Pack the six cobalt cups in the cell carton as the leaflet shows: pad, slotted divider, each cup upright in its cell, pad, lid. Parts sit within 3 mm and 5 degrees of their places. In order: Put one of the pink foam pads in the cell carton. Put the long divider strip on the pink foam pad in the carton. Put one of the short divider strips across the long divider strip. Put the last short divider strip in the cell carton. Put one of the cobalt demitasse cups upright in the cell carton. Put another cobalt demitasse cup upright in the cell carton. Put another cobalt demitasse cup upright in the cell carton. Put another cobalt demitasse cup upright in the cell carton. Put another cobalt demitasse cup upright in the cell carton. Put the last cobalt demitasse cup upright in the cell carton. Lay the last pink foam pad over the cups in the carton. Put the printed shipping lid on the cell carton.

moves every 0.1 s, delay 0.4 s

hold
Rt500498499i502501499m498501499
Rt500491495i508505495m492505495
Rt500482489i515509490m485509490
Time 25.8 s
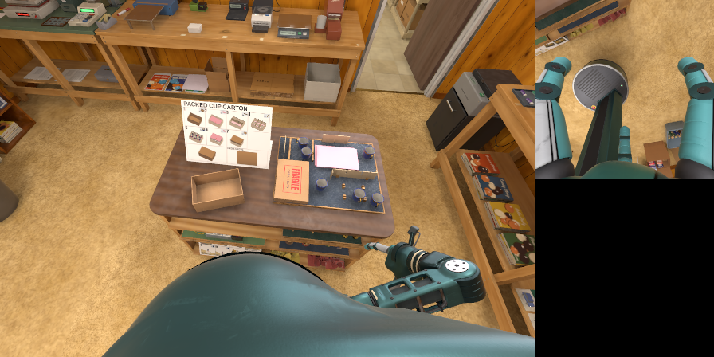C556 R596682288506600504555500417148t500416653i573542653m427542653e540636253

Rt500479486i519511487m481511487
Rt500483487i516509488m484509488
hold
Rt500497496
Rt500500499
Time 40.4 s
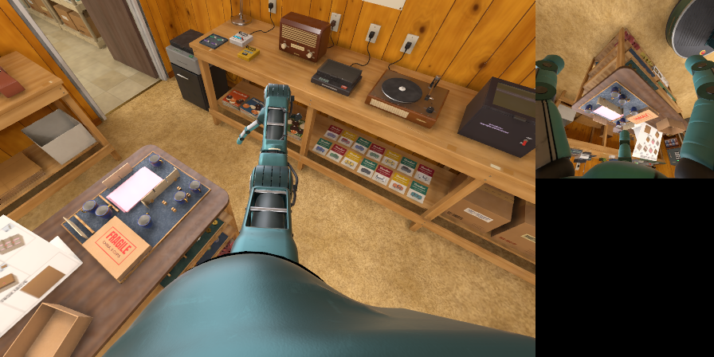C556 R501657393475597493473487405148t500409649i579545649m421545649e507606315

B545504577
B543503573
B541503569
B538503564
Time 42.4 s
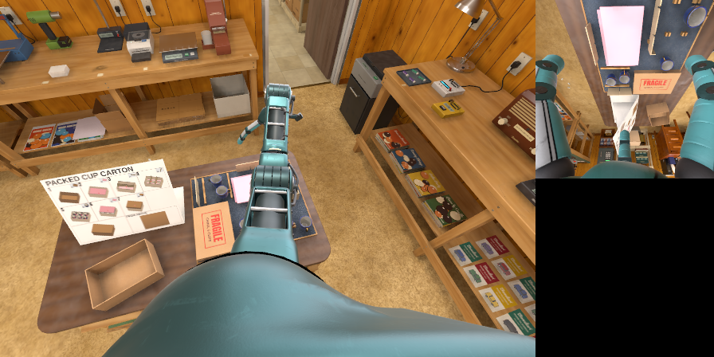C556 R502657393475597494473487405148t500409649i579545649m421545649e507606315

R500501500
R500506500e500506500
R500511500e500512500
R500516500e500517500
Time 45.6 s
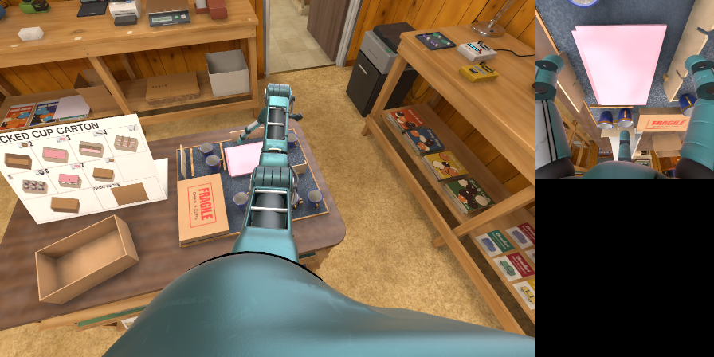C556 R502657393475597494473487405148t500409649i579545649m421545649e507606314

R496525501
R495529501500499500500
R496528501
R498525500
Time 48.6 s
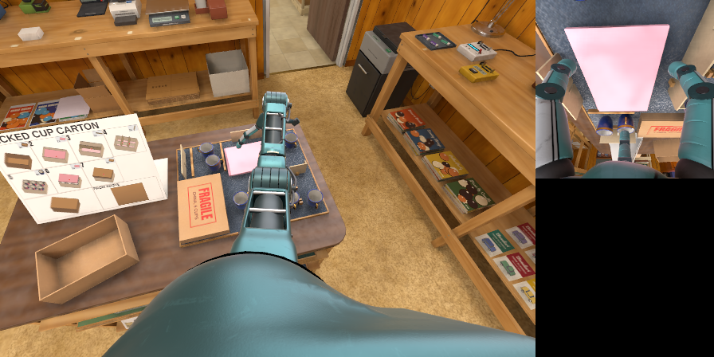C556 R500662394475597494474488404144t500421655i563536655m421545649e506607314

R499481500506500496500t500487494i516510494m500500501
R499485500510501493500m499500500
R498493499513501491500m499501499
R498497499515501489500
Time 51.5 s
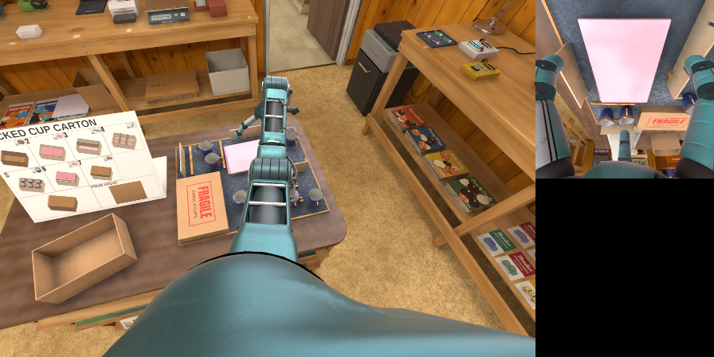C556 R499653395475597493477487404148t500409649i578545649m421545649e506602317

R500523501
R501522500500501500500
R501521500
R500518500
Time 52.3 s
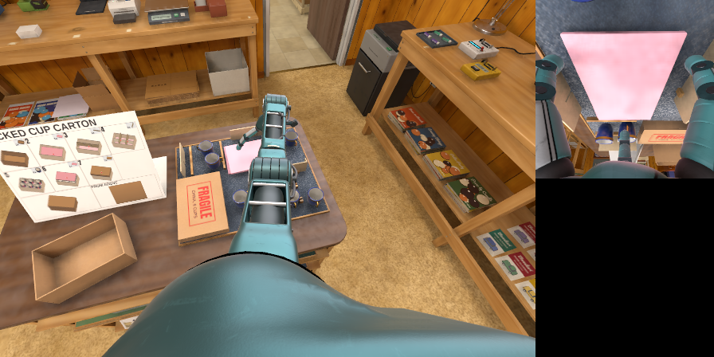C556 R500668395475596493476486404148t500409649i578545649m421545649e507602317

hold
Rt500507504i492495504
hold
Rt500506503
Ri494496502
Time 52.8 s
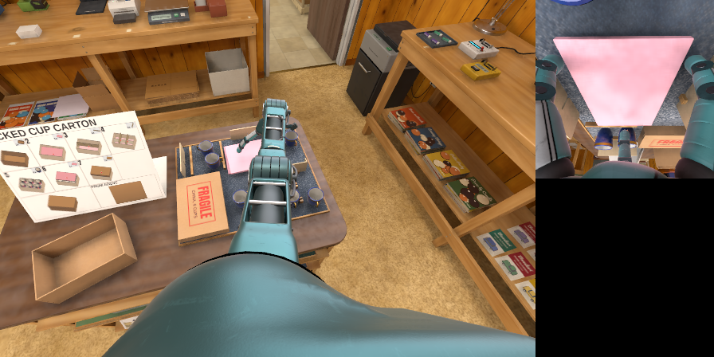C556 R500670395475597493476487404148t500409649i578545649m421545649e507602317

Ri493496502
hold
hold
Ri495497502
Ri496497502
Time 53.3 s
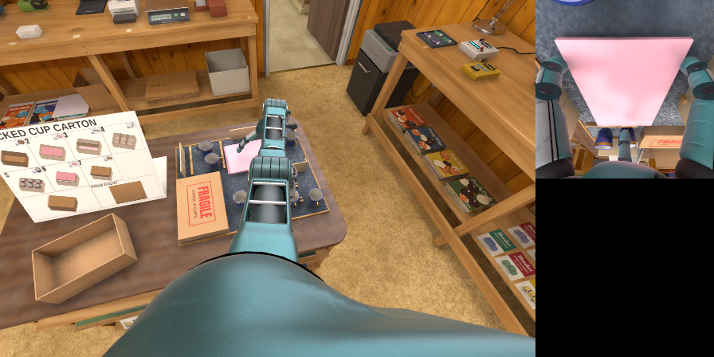C556 R500670395475597493476487404148t500413651i574543651m421545649e507602317

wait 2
R500498501
R500495501
R500487500
R500480499
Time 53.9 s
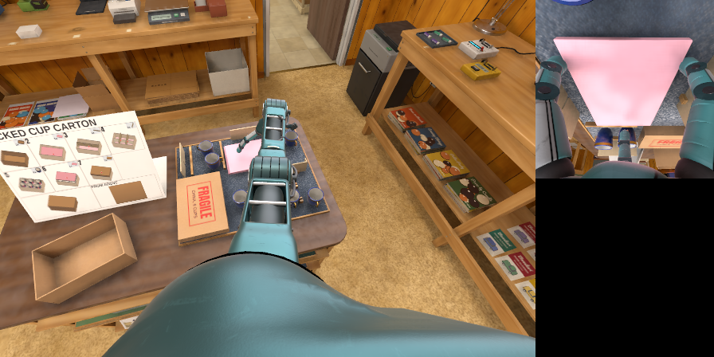C556 R500670395475597493476487404148t500412651i573542651m421545649e507602317

R500475500
R500476500
R500485500
R500495499
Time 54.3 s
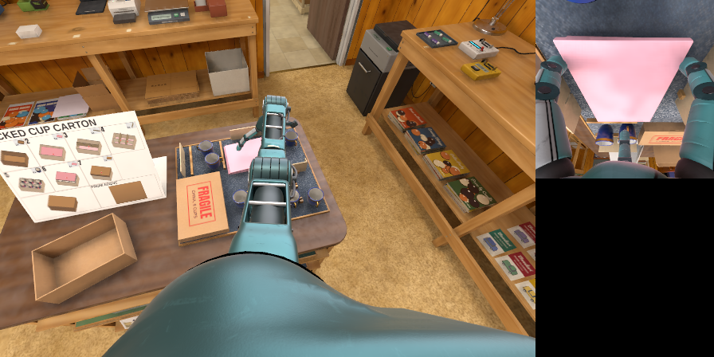C556 R500666396475597493476487404148t500412651i573542651m421545649e507602317

hold
hold
R499486500
R498473498501500500500
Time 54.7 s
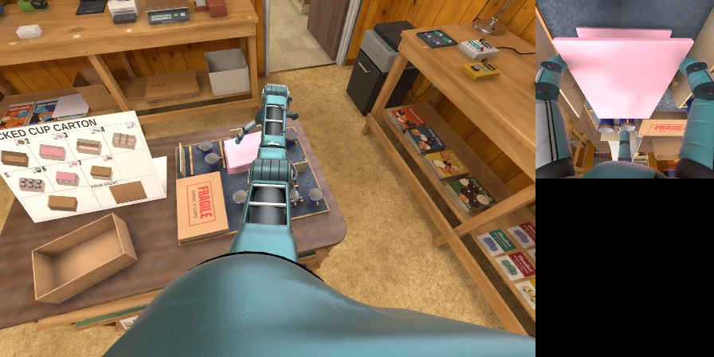C556 R500658396475597493476487404148t500412651i573542651m421545649e507603317

R491472491504500499500
R484479481506499498500
R479483474509499497500
R474486468511500496500
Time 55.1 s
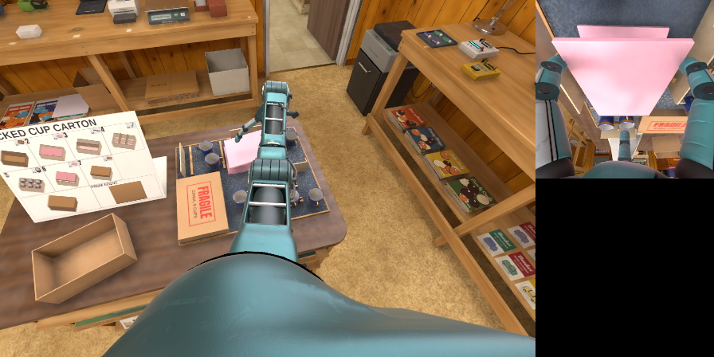C556 R500654395475597493476487404148t500412651i573542651m421545649e506603317

R469489462513500496500
R465490458514499497500
R464490457515499498500
R464490457515499500500
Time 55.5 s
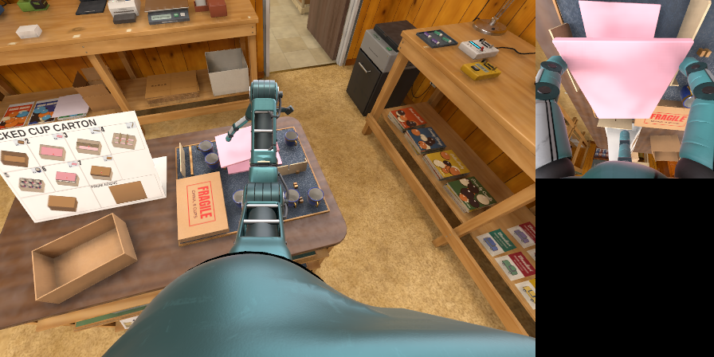C556 R494646389478597503476497403148t500412651i573542651m421545649e503614309

R464491458514498501500
R463491459514498502500
R462491459513497504500
R461492460511497506500
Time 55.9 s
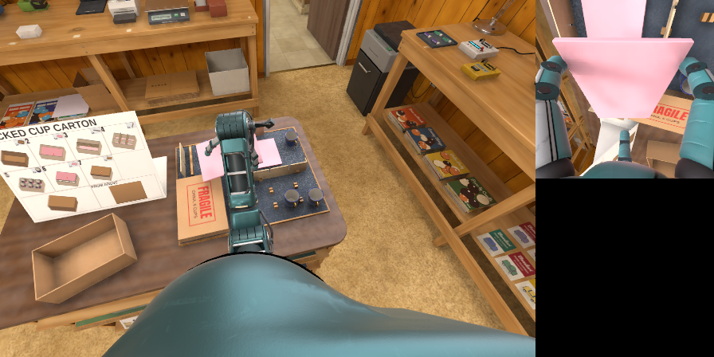C556 R478640370482595527477523405148t500412651i573542651m421545649e495630291

R461493462510497507500
R460493463508496507500
R460493463504495507500
R459493465499494505500
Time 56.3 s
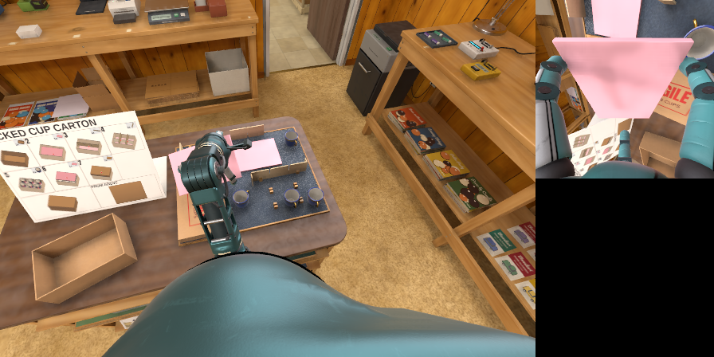C556 R462636352477586545479541411148t500412651i573542651m421545649e491640271

R458493466494494502500
R457493467490494500500
R456494468487495497500
R455495470485495494500
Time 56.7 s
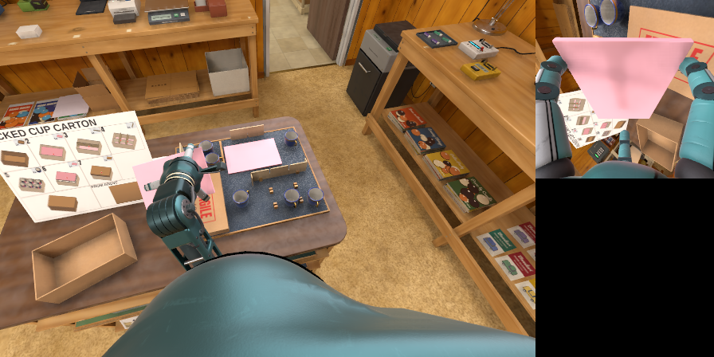C556 R444632336466579552479547414148t500412651i573542651m421545649e490643258

R453495471485495491500
R452496473485496489500
R451497474486496487500
R451498476488497486500
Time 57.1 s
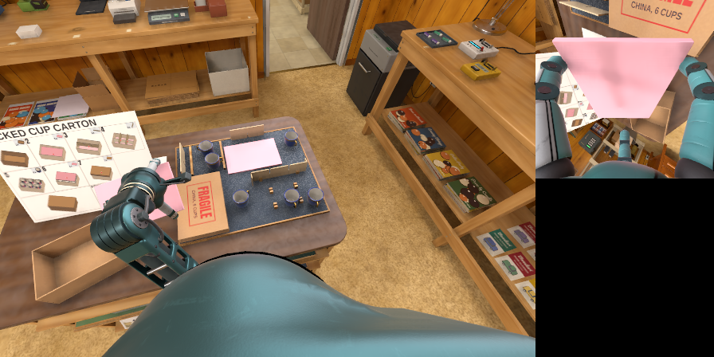C556 R425630321465586537487534407148t500412651i573542651m421545649e479640260

R451499478489497485500
R452500479490497485500
R454501481491498485500
R461502484493498487500
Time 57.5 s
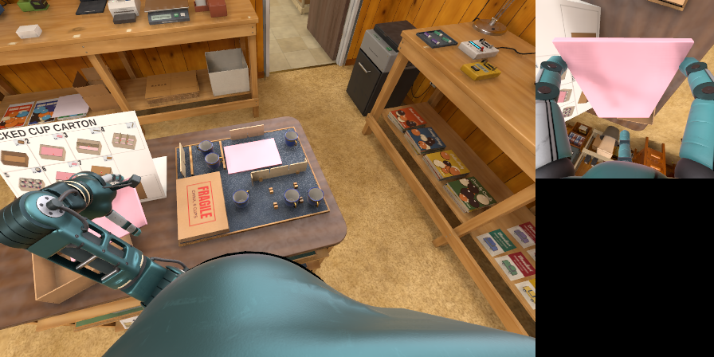C556 R405629309480597516497515401148t500412651i573542651m421545649e457629265

R469501488495498491500
R483501493497499496500
R495500498499500499500
R500500501
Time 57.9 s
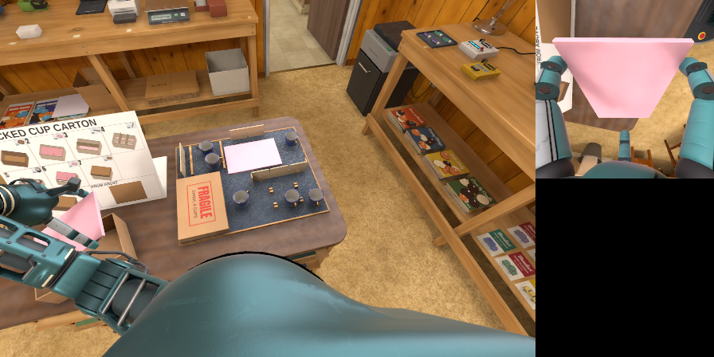C556 R385629299503600501502501400148t500412651i573542651m421545649e438611265

hold
R500502501
R500508501
R501514501501500501500
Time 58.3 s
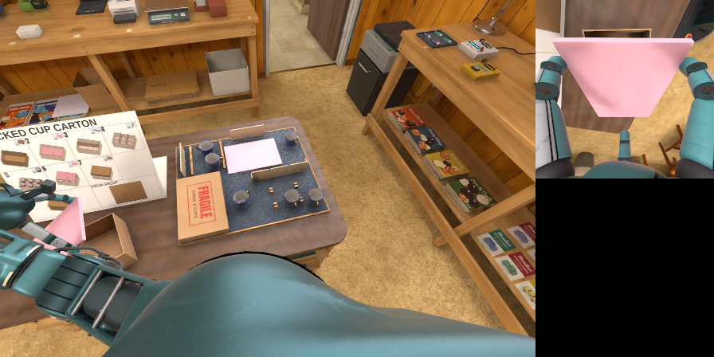C556 R379629297510599497503497400148t500412651i573542651m421545649e431601264

R501517501
R500517501
R500514501
R500512501
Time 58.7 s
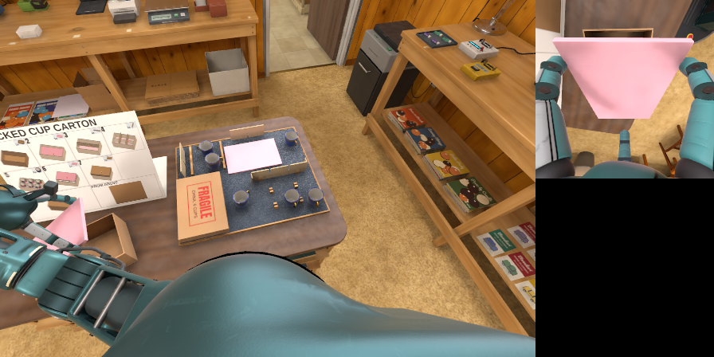C556 R379632297510600498503497400148t500412651i573542651m421545649e431602264

R499510502501500501500
R500509502
R501510500503499502500
R501513499504498502500
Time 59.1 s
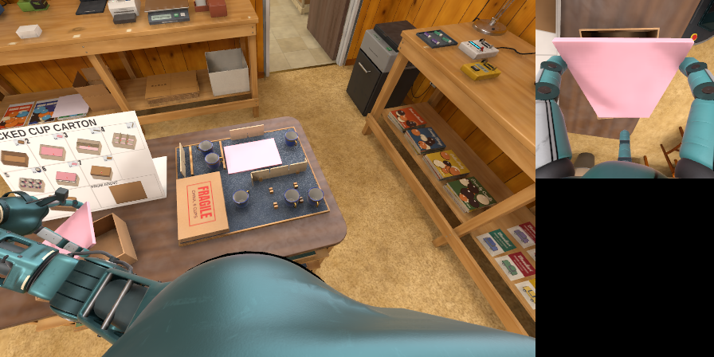C556 R379638297509600498503498400148t500412651i573542651m421545649e433605263

R501515498503498502500
R500516498
R499517498501499501500
R499519499
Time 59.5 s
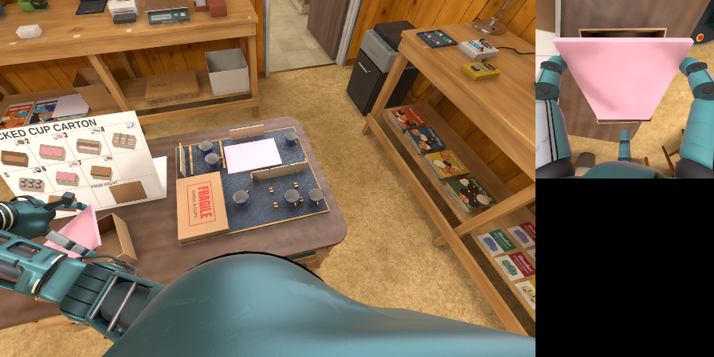C556 R379643298507600501504501400148t500412651i573542651m421545649e435608263

R499519499
R499517499
R498513499
R498510498
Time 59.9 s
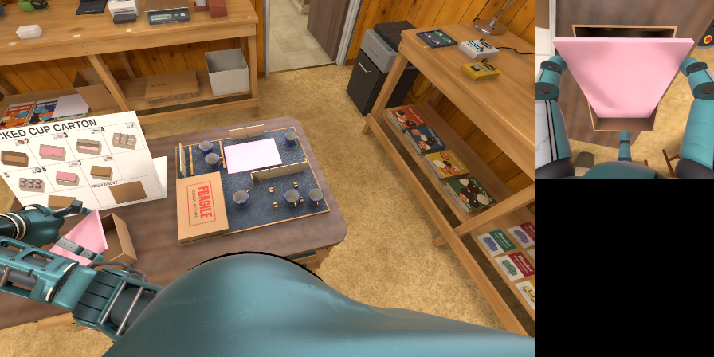C556 R379649297505600504506503400148t500412651i573542651m421545649e438612261

R498505499
hold
hold
hold
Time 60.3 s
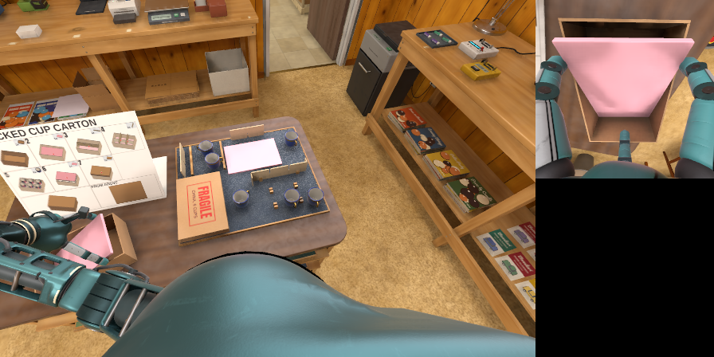C556 R378657297505600504506504400148t500412651i573542651m421545649e439614260

Rt500492496i510506495
Rt500488493i511506494
Rt500485491i511506494
Rt500496498i505503497
Rt500504503i499500501
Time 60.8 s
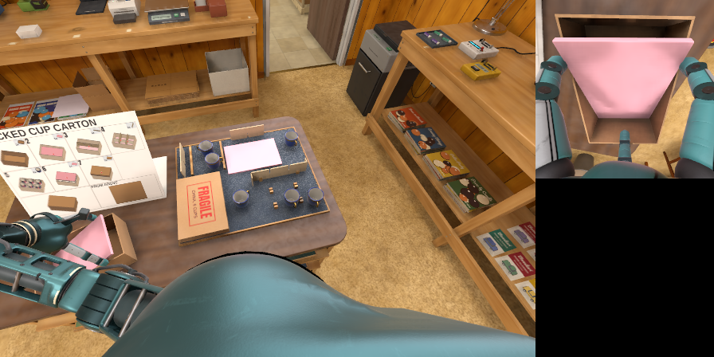C556 R378658297505600504506504400148t500412651i573542651m421545649e438614260

Rt500508505i497498503
hold
Rt500503501
hold
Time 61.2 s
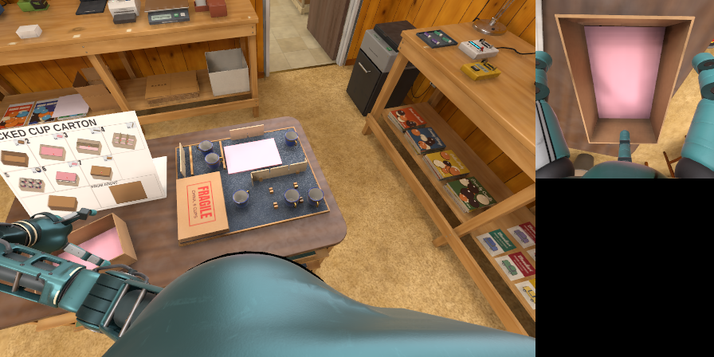C556 R378658297505600504506504400148t500399643i584548646m421545649e439614260

hold
R504488503501501502500t500507503i490494504m504497503
R509477508502502505500t500512504i485491504m509495504
R517480516503504510500t500512503i486492503m510494503
R525489523504505513500t500508502m509495502
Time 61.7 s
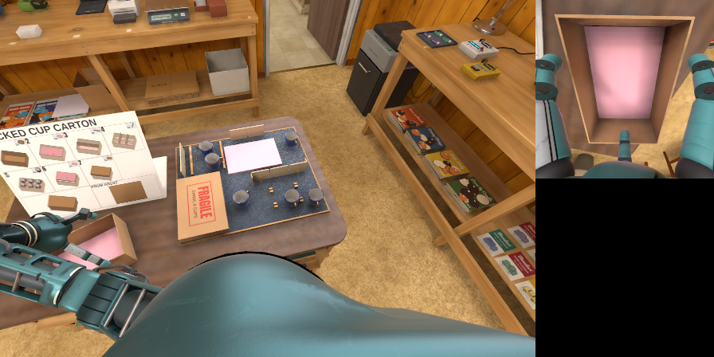C556 R378658297505600504506504400148t500407648i581547649m421545649e439614260

R531493527505506515500i492496500m509495500
R532494528506506516500t500502500i490494500m511494500
R534495528508507515500t500504500i489494500m510494500
R537496529509508514500t500509500i489494500m510494500
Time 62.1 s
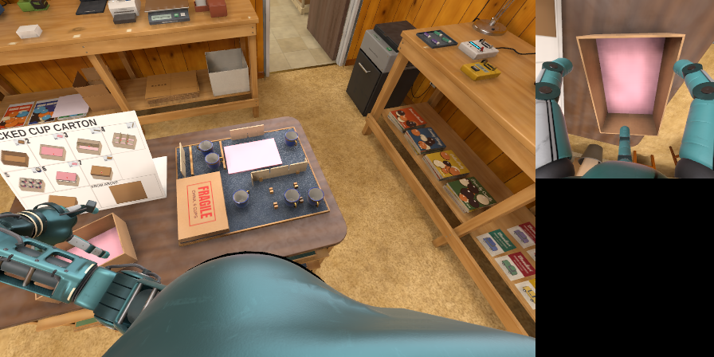C556 R382651300497600507502507400145t500418652i568539652m429541652e443618261

R539497531509509513500t500511500i489494500m511494500
R541497531509509511500t500510500i489494500m511494500
R543498531510509509500t500509500i489494500m511494500
R543499530510509508500t500509500i489494500m511494500
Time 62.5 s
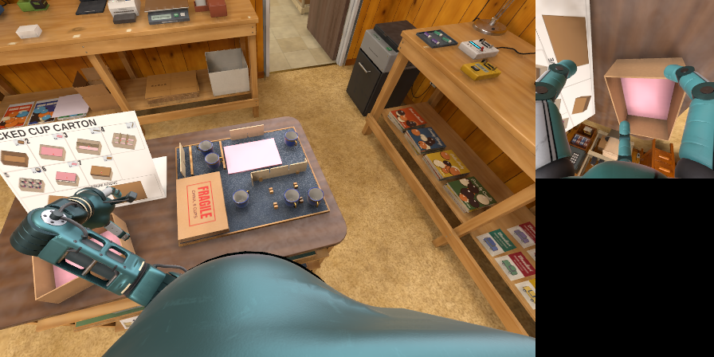C556 R395648313475595517490515402125t500422653i557533652m441534652e459631262

R543499528510510506500t500509500i490494500m511494500
R544499527509510504500t500510500i490494500m510494500
R545500527506510501500t500510500i490494500m510494500
R545501527504510500500t500510500i490494500m510494500
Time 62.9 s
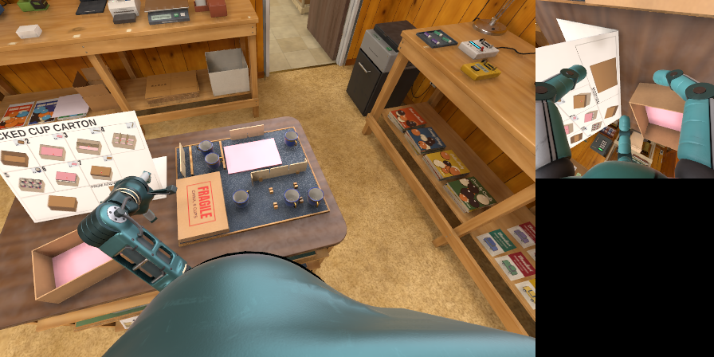C556 R414646328462585536472527408094t500436653i543525652m454526652e475639261

R545501526500509499500t500512500i490494500m510494500
R546501524495509498500t500512500i490494500m510494500
R547501524492509498500t500512500i490494500m510494500
R548501523489508499500t500513500i495497500m509495500
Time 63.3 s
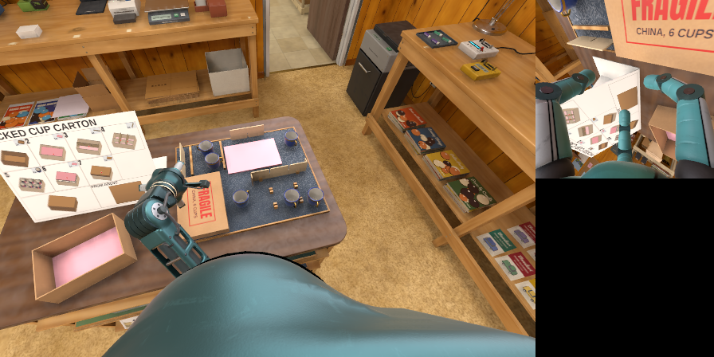C556 R434646341464578550458534416068t500449653i532518652m466520652e486642258

R548502522487507500500t500513500i496498500m505497500
R548503521485506502500t500513500m503498500
R546504519484505503500t500502499i497498499m503498499
R543504517483505504500t500504498i493496497m508496497
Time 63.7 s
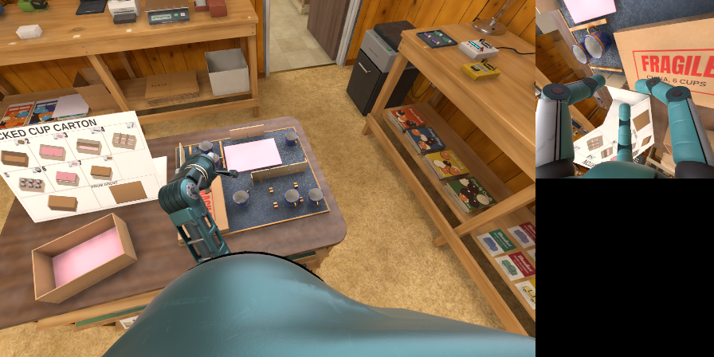C556 R454647352472583548448528420041t500463653i520512653m478513653e490642262

R539504515483504505500t500504500i499500500m501500500
R537504513483503507500t500505499i498499499m502499499
R535505511484503507500t500506499i496498498m504498498
R533505510484503508500t500502500i502501501m498501501
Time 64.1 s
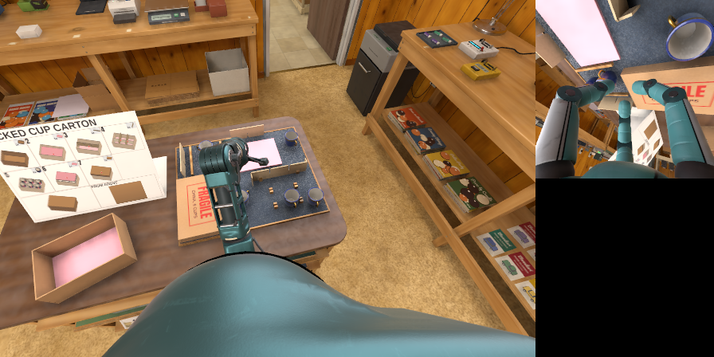C556 R475648360472591530440508420027t500474652i517510652m482510652e493638276

R531505509485502508500t500501500i499500500m501500500
R529505509486502508500t500499501i504503502m496503502
R523504507488502507500
R516503505491502505500
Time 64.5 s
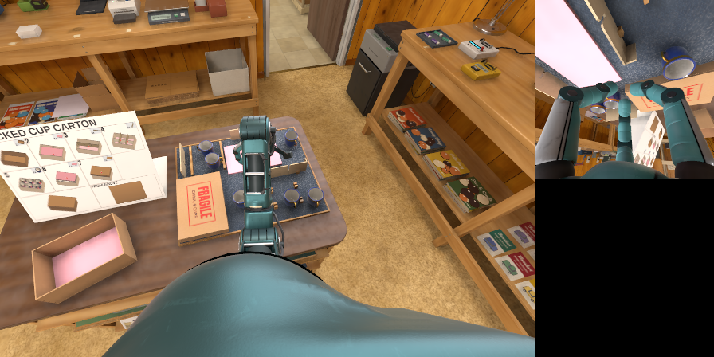C556 R490651365463592508437481424017t500480651i513508650m487508650e500631290

R508501502
R503500500499500500500
hold
hold
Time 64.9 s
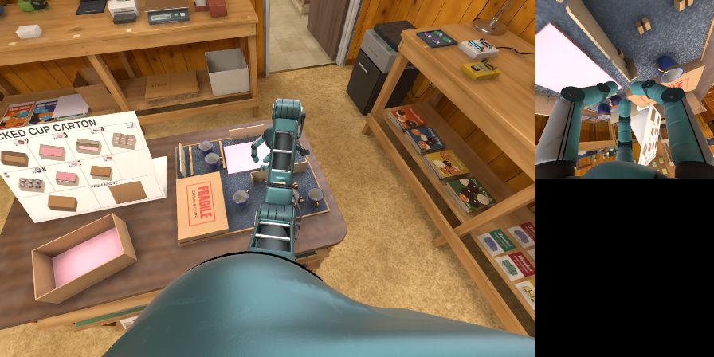C556 R501653367452587491439459432022t500480652i517510652m484510652e509623300

R500510500
R500520500500499500500
R499521500
R499518500
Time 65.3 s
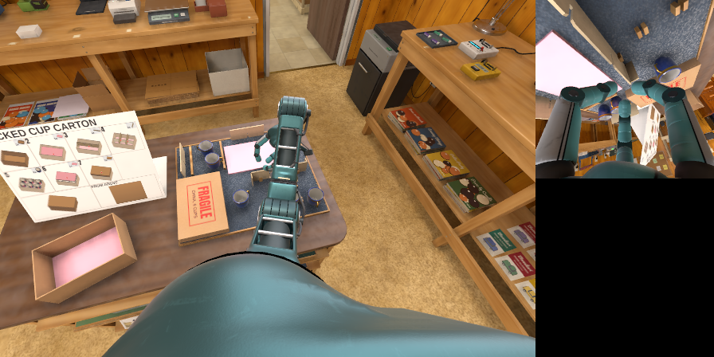C556 R503653368451587489439457434023t500480652i517510652m483510652e511621302

R500516500
R500515500
R500509500
hold
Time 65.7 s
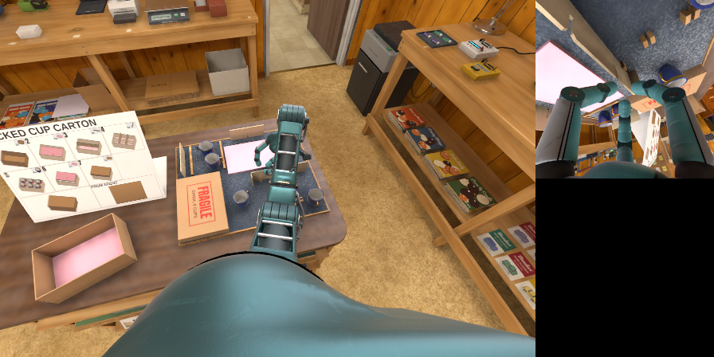C556 R502660368451586488440457433023t500480652i517510652m483510652e511622301

R500500500
hold
Rt500502500i498499500m502499500
Rt500504500i496498500m504498500
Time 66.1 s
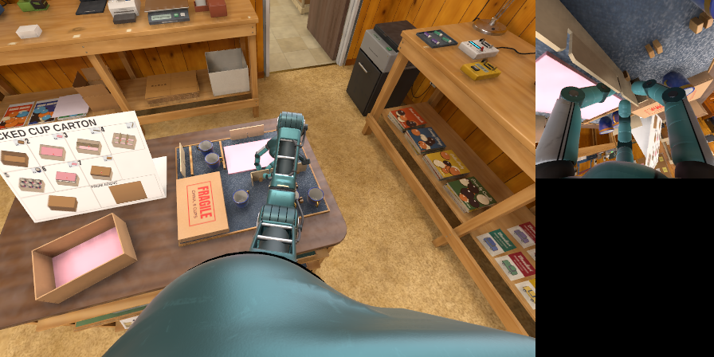C556 R502665368451587488440457433023t500480652i517510652m483510652e511623299

hold
Rt500504500i496498500m504498500
Rt500504500i496498500m504498500
Rt500504500i496498500m504498500
Rt500504500i496498500m504498500
Rt500504500i496498500m504498500
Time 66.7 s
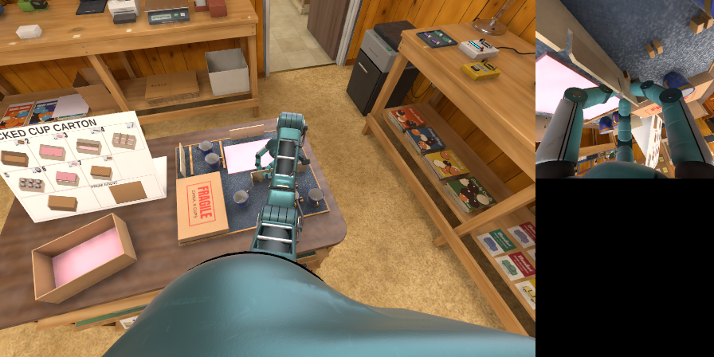C556 R502665368451587488440457433017t500483652i515508652m486508652e511623299

Rt500504500i496497500m504497500
Rt500505500i500500499m501500500
Rt500505500i500500499
Rt500506500
